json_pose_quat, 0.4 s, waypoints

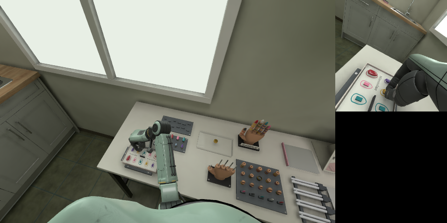R 292 453 46, -12 2 -99, -31 95 5, 0, tips 20 50 148, 22 63 150, 8 52 81, -13 49 73. Base. Head 41 49. Camera 88 50 847, 50 44 -75, 66 -75 0
{"arm": {"position": [0.292, 0.453, 0.046], "rotation": [0.059, 0.159, -0.985, -0.017], "gripper": 0.000, "thumb": [0.020, 0.050, 0.148], "index": [0.022, 0.063, 0.150], "middle": [0.008, 0.052, 0.081], "ring": [-0.013, 0.049, 0.073]}, "base": [0.000, 0.000, 0.000], "head": [0.719, 0.848]}

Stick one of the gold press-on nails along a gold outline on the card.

{"arm": {"position": [0.292, 0.453, 0.044], "rotation": [0.054, 0.162, -0.985, -0.014], "thumb": [0.021, 0.062, 0.144], "index": [0.024, 0.051, 0.145], "middle": [0.008, 0.053, 0.076], "ring": [-0.013, 0.050, 0.069]}, "base": [0.000, 0.000, 0.001], "head": [0.717, 0.849]}
